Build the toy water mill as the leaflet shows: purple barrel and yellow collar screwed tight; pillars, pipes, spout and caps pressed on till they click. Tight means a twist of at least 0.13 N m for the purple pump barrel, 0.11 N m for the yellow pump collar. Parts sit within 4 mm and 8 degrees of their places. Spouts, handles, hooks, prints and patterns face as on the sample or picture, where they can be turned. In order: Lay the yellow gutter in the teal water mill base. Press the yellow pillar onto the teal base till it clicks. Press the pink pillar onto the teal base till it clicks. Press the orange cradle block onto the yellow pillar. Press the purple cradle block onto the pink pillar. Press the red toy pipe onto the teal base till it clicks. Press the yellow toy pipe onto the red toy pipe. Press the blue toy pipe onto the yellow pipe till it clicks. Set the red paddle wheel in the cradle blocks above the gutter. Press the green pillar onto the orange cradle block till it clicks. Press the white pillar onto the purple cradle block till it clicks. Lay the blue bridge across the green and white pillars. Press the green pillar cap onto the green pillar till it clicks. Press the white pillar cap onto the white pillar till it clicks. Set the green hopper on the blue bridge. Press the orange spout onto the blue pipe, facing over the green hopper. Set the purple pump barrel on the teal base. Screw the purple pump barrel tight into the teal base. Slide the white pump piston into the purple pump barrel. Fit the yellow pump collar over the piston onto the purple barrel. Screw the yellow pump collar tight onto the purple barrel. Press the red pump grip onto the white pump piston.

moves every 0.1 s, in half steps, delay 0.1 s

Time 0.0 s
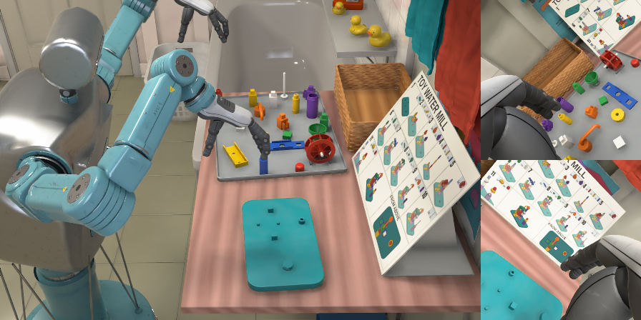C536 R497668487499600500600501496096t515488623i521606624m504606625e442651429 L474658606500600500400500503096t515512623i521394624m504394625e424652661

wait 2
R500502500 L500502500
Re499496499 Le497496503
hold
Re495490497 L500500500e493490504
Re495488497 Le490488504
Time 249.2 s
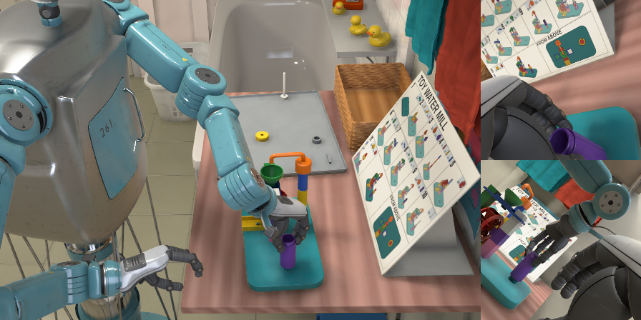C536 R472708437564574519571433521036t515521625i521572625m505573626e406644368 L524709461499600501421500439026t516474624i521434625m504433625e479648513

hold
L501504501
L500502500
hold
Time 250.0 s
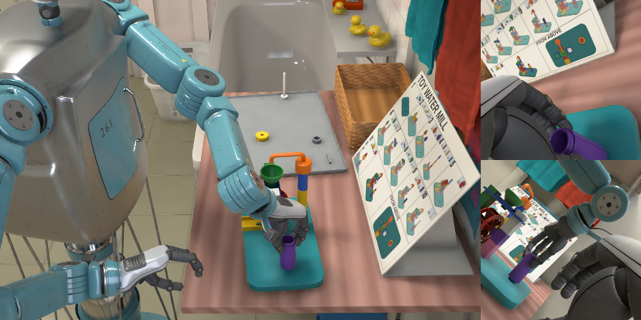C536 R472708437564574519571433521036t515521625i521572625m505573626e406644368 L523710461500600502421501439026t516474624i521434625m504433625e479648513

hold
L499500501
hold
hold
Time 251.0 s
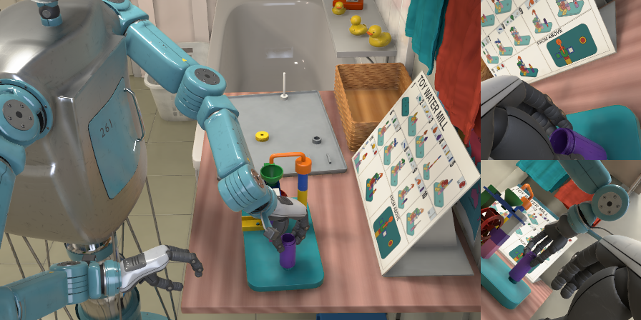C536 R472708437564574519571433521036t515521625i521572625m505573626e406644368 L523710462499600503421501439026t516474624i521434625m504433625e479648513

hold
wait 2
L500502500
hold
hold
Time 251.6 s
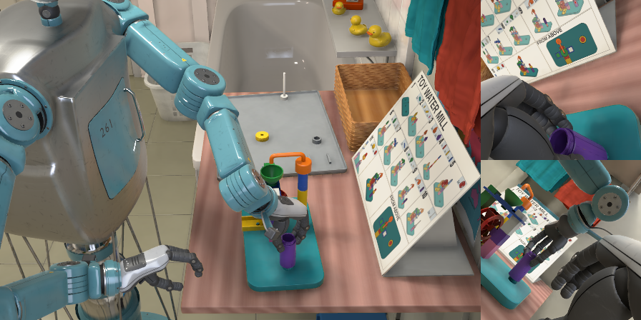C536 R472708437564574519571433521036t515521625i521572625m505573626e406644368 L524710462498600503421501439026t516474624i522434625m504433625e479648512

hold
L499500501501500499500
hold
hold
hold
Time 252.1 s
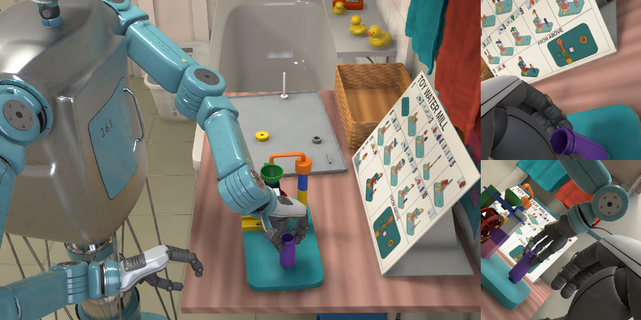C536 R472708437564574519571433521036t515521625i521572625m505573626e406644368 L523710462499600504421501439026t516474624i522434625m504433625e479648512

L500498497503512500500
L500496494504524502500
L500496494504528502500
L502498496503526500500
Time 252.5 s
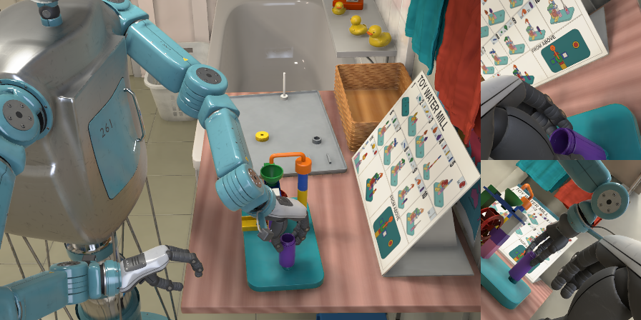C536 R472708437564574519571433521036t515521625i521572625m505573626e406644368 L523709461499600506415502448026t516474624i522434625m504433625e480648514

L500500497501516499500
hold
hold
L500502500497500500500
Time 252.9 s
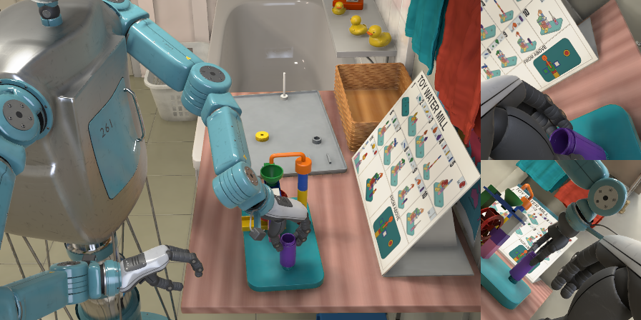C536 R472708437564574519571433521036t515521625i521572625m505573626e406644368 L524709461500600507410503456026t516474624i522434625m504433625e482648517

L500502500493500498500e511498515
L500504500493500498500
L500506500
L499506499
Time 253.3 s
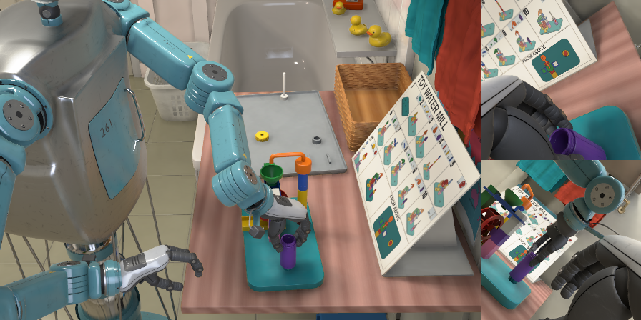C536 R472708437564574519571433521036t515521625i521572625m505573626e406644368 L524710461501600503410502456026t516474624i522434625m504433625e483648518

L500506500
hold
hold
L500502500500524500500
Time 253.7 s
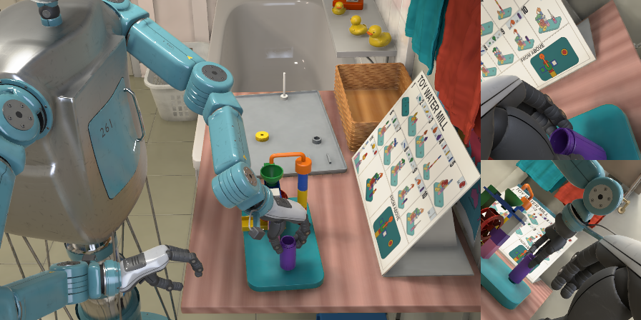C536 R472708437564574519571433521036t515521625i521572625m505573626e406644368 L523711461501600503410502456026t516474624i522434625m504433625e483649518

L499502499500550500500
L499504501500578500500t501483496e538514581
L499504501500598500500e536520600
L499502501500606500500t501484496i499510497m500506498
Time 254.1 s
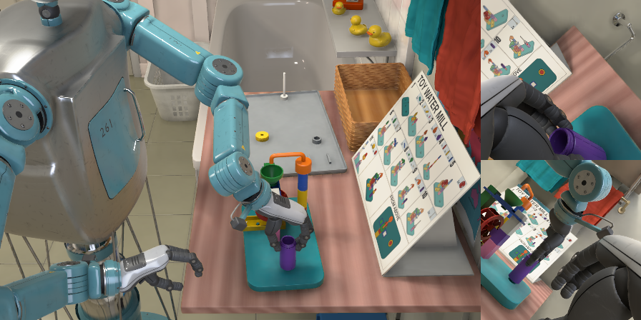C536 R472708437564574519571433521036t515521625i521572625m505573626e406644368 L523711461502600503400502496026t515474624i522434625m504433625e488650528

L499502501500608500500
L498504504499610501500
L498504504499608501500
L498504504500594500500
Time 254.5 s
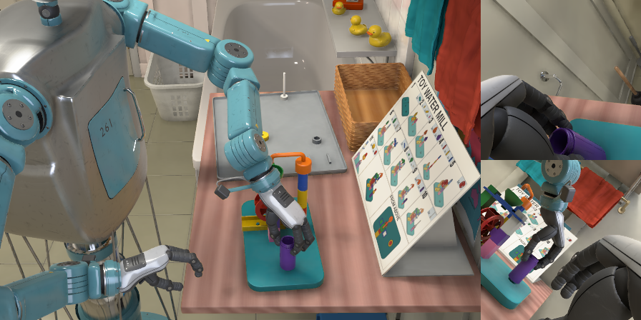C536 R472708437564574519571433521036t515521625i521572625m505573626e406644368 L523711461503600500427502568026t515474624i521434625m504433625e495649547

L500504503500578500500
L501504504500570500500
L503502503499568501500
L503502503500566500500
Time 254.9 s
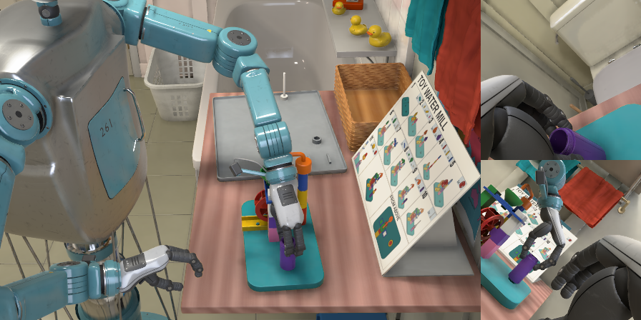C536 R472708437564574519571433521036t515521625i521572625m505573626e406644368 L523711461503600499475502597026t515474624i521434625m504433625e497644552

L504502502500566500500
L503502503499552501500
L501502501499528501500
hold
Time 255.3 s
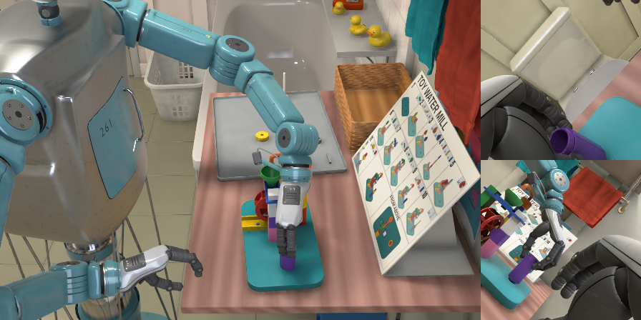C536 R472708437564574519571433521036t515521625i521572625m505573626e406644368 L523711462501600497514502599026t516474624i521433625m504433625e496647547

hold
hold
L501500499504498502500t500492498i500505499m500503499
L501500499505498503500t500499500i500500501m500501500
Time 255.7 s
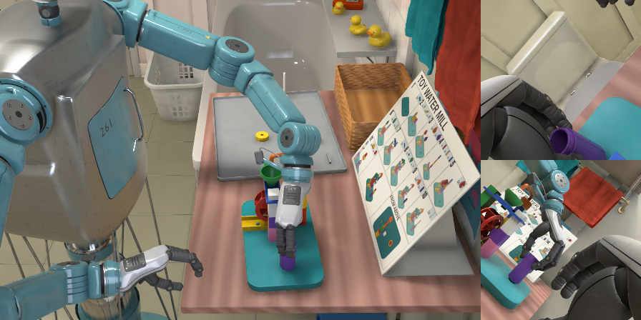C536 R472708437564574519571433521036t515521625i521572625m505573626e406644368 L523711462501600499516501599026t516474624i521433625m504433625e495647546

L501500499t500501500i500499500m500499500
L501500499501498501500t500501500i500498500m500498500
L501500499500494500500t500502500m500497500
L500500500500488500500t500502500i500497500m500497500
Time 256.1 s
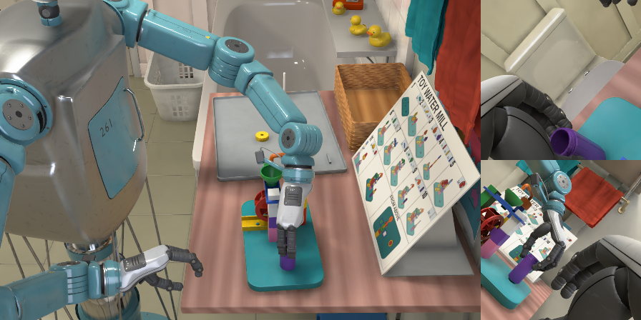C536 R472708437564574519571433521036t515521625i521572625m505573626e406644368 L523711461500600500514500599030t516477624i522431626m504431625e495646545

L500500500500466500500t499505500i500495500m500495500
L500500500500444500500t499504500
L499500499500432500500t499502500e508486530
L497500497500428500500e497516521
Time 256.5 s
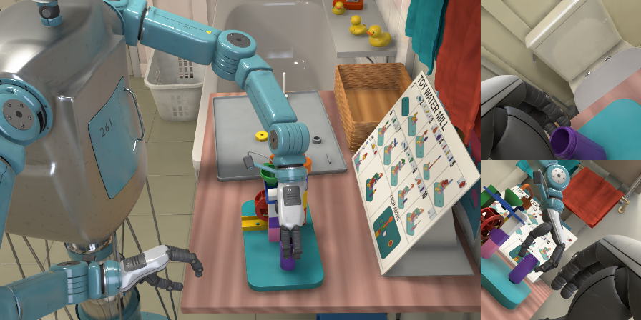C536 R472708437564574519571433521036t515521625i521572625m505573626e406644368 L523711461500600501485499599039t516481625i522427626m504426625e497644549

L500500497500426500500
L501500499500418500500e486534494
L503498497499408499500
L503498497499400499500
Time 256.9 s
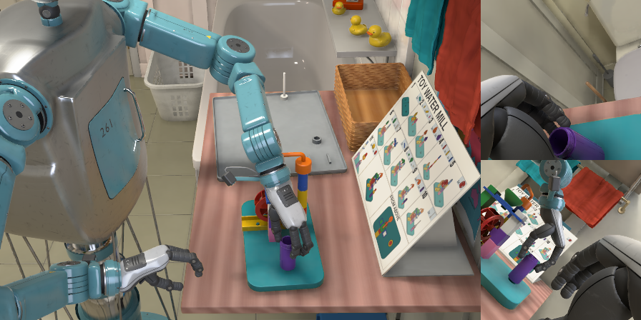C536 R472708437564574519571433521036t515521625i521572625m505573626e406644368 L523711461499600501435499576040t515481625i522426626m504426625e496648551

L504498499500398500500e476524438
L503500500500398500500
L503502500501396499500
L501502501501396499500e459502400
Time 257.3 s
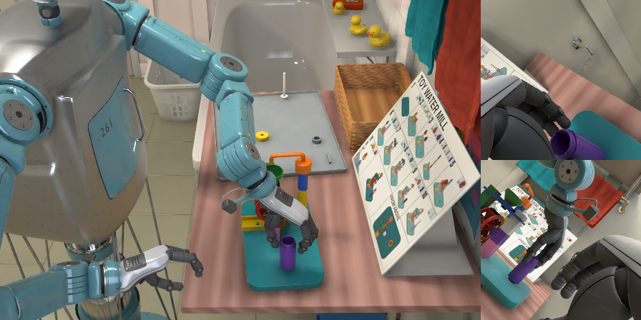C536 R472708437564574519571433521036t515521625i521572625m505573626e406644368 L524711461499600499401499513040t515481625i522426626m504426625e491654540

L500502500503398500500e458478393
L500500500503416500500
L499498501501456499500
hold
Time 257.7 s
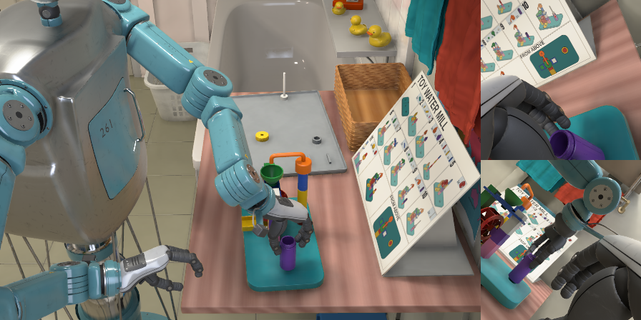C536 R472708437564574519571433521036t515521625i521572625m505573626e406644368 L524711461500600500413500450040t515481625i522426626m504426625e482652519

L500502503500498500500
hold
hold
L500500497500502500500t500497500i499503500m500502500
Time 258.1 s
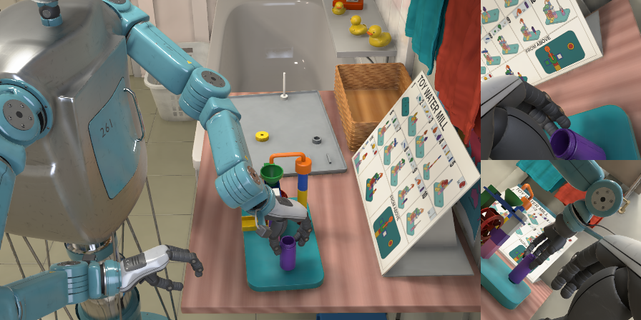C536 R472708437564574519571433521036t515521625i521572625m505573626e406644368 L524711461500600500414500448040t515481625i522426626m504426625e481652518

Lt500494500i499506500m500505500
L500500500500502500500t500494500
L500500500500504500500t500495500i500506500m500505500
L501502501500516500500t500501500i500506500m500505500
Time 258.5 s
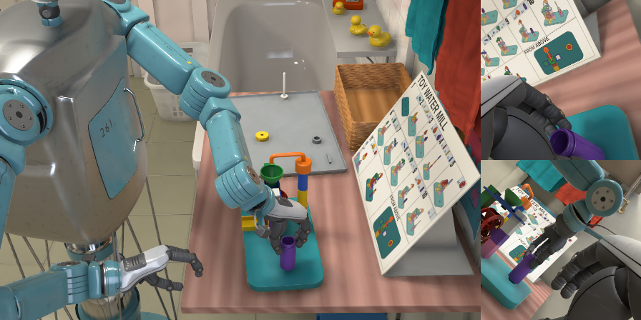C536 R472708437564574519571433521036t515521625i521572625m505573626e406644368 L524711461500600500414500450031t515476625i521431626m504430625e481652518

L501504501500534500500t500501500i500501500m500505500
L500504500500566500500t500495499i500503499m501500500e540502569
L499504499500598500500t500487497i500506498m501500499
L497502500501614501500t501481496i500510497m500501499
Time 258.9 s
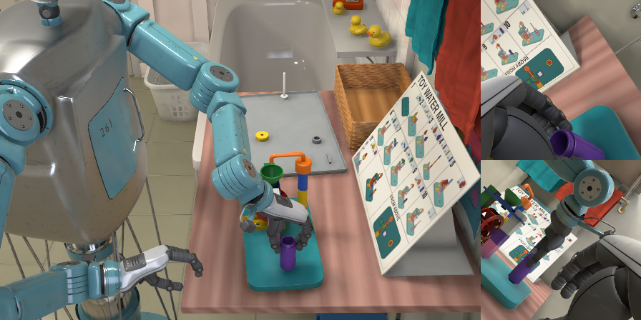C536 R472708437564574519571433521036t515521625i521572625m505573626e406644368 L524711461500600500402500483029t515477625i521434626m504433625e486653526

L499500501500618503500t501482495i500510497m500504498e541482600
L499500501499618501500t501483496
L500500503499614501500
L500500503499600501500e519466539
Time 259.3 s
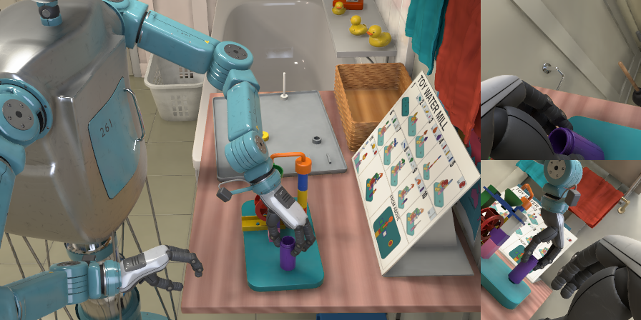C536 R472708437564574519571433521036t515521625i521572625m505573626e406644368 L523711461500600501429499570026t516474624i522434625m504432625e495648549

L501502501499586501500i499511497
L501502501499576501500
L504500502500572500500
L504500502500570500500
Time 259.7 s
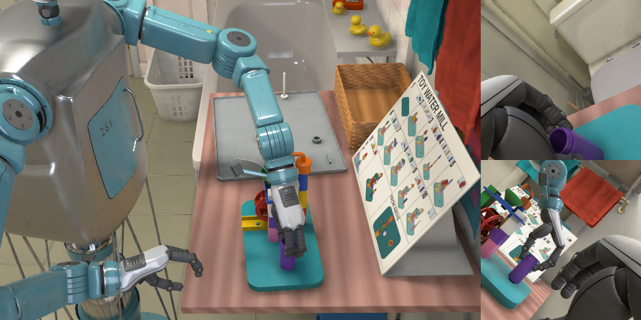C536 R472708437564574519571433521036t515521625i521572625m505573626e406644368 L523711461500600501472499596026t516474624i522434625m504432625e497644551

L504500502500570500500
L503500500499554501500
L501500499499528501500
hold
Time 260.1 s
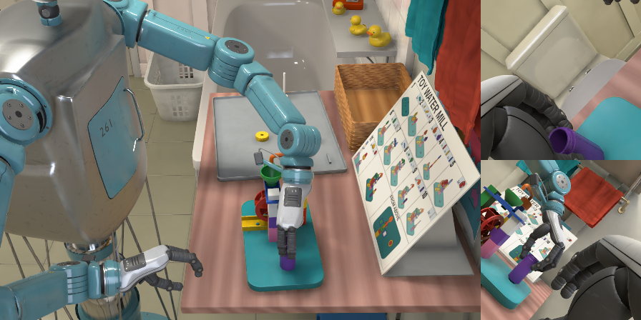C536 R472708437564574519571433521036t515521625i521572625m505573626e406644368 L523711462499600500515500599026t517474624i522434625m504433625e495647545

hold
hold
L501498499t499492498i499506498m500502499
L501496499499498499500t500499500i500500501m500500501
Lt500501500i500499500m500499500
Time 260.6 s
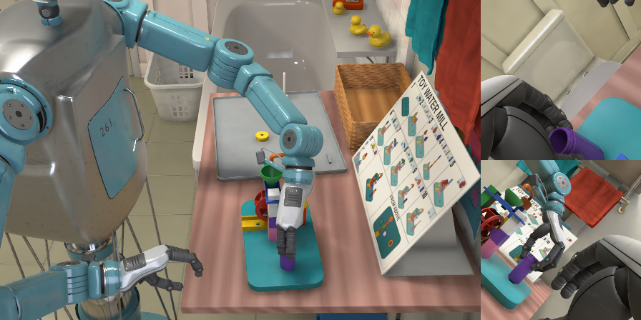C536 R472708437564574519571433521036t515521625i521572625m505573626e406644368 L523711461499600500516500599027t516475624i521433625m504432625e495647544

L501498499500496500500t500501500i500498500m500498500
L501498499500494500500t500501499i500498499m500497499
L500498500501488499500t500502500i500497500m500497500e508488509
L500500500501466499500t499504500i500494500m500496500
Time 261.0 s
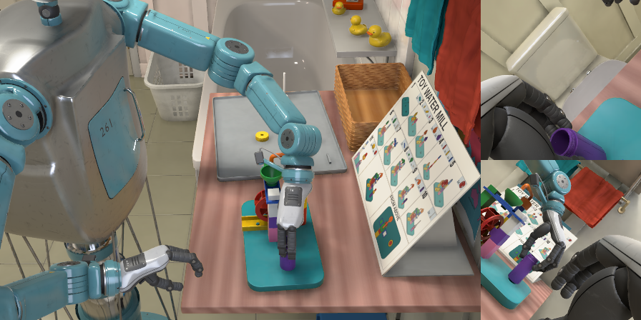C536 R472708437564574519571433521036t515521625i521572625m505573626e406644368 L523711461500600500511500599033t517478624i522431625m504429625e496646546

L500502500501446501500
L499500499500436500500e509480525
L499500499500432500500t499501500m500499501
L499500499499432501500t499500500
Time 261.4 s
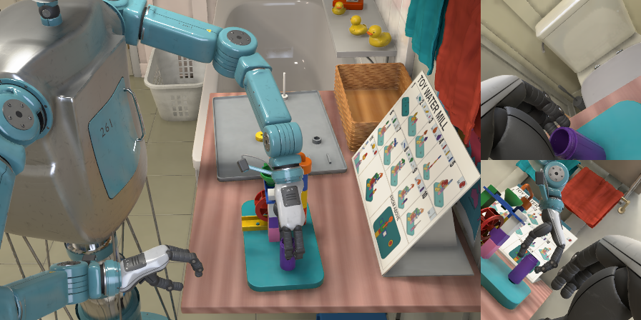C536 R472708437564574519571433521036t515521625i521572625m505573626e406644368 L523711461500600501474499597040t516481625i521426626m504427625e497643550

L500502500499430501500
L501500499500418500500
L503498497500404500500
L504498496499398499500e480526445
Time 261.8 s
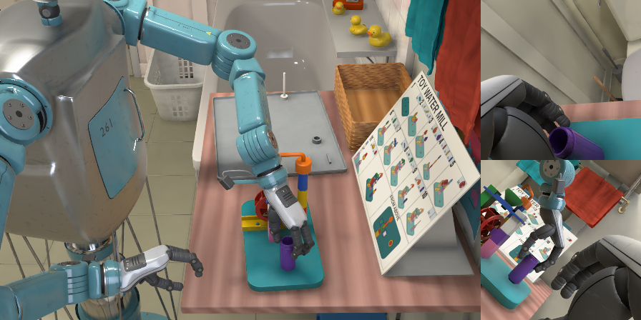C536 R472708437564574519571433521036t515521625i521572625m505573626e406644368 L523711461499600501427499569040t515481625i521425626m504426626e497645549

L503500497500396497500
L503500500501396499500
L501500501500398500500e463512407
L501500501500398500500
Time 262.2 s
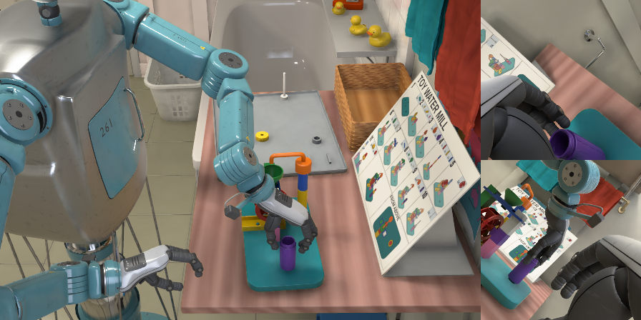C536 R472708437564574519571433521036t515521625i521572625m505573626e406644368 L524711461500600500400500501040t515481625i521425626m504426626e491650536

L500500500503404500500
L497502500503438500500
hold
L500502503500496500500
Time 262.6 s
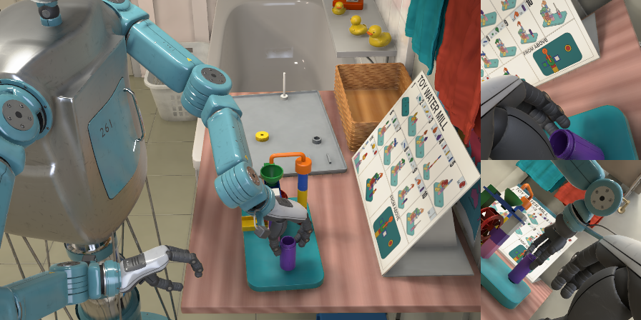C536 R472708437564574519571433521036t515521625i521572625m505573626e406644368 L524711461500600500414500449040t515481625i521425626m504426626e482650518

hold
hold
Lt500494500i500506500m500506500
L500500500500502500500
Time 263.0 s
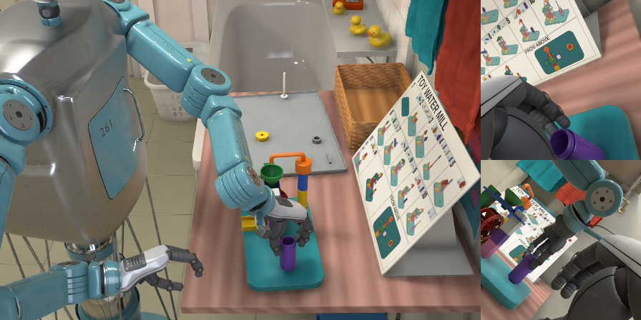C536 R472708437564574519571433521036t515521625i521572625m505573626e406644368 L524711461500600500414500449040t515481625i521426626m504426626e482650517

Li500506500m500506500
L500500500500504500500t500500499i500506500m500506500
L500502500501516501500i500506500m500506500
L500504500501534501500t500497499i500502499m500502499
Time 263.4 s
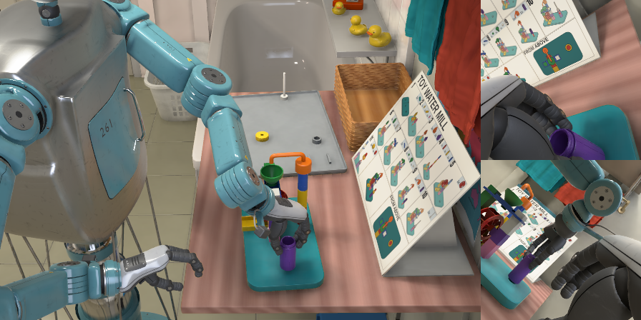C536 R472708437564574519571433521036t515521625i521572625m505573626e406644368 L524711461500600500413500451030t515477624i522433626m504433626e482650518

L499504499500566500500t500489498i499504498m501502498e541500570
L497502500499598501500t501483497i499507498m501503498
L499502501499614501500t501482496i499509498m501505498e544506609
L499502501499616501500t501484496
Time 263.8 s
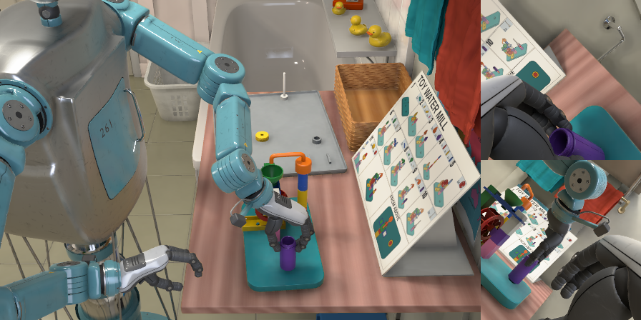C536 R472708437564574519571433521036t515521625i521572625m505573626e406644368 L523711461500600501400500504027t516475624i521434625m504433625e489650531

L499502501500618500500
L499502501500616500500t500485496
L500502503499600501500e519468539
L501502501499582501500
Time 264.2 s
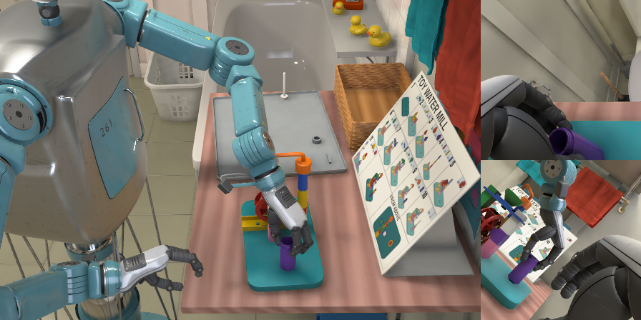C536 R472708437564574519571433521036t515521625i521572625m505573626e406644368 L523711461500600501435499576026t516475624i521434625m504433625e495649549

L501502501499572501500
L503502503499568501500
L504502502500568500500
L504502502501570499500
